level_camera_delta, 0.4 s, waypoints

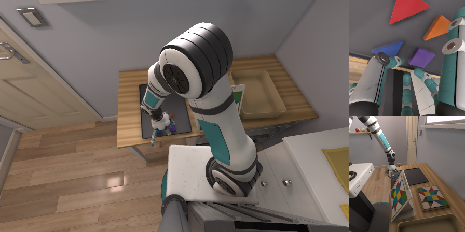R -49 774 309, 23 97 -8, 92 -24 -32, 31, tips 0 -23 146, 110 -36 132, 14 20 146, -14 19 146, -112 -37 129. Base. Camera 818, 0 89 46, 100 0 0

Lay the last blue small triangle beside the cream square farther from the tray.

R461504508511518526501t500499501i503499497m500499500r501499500l499500500
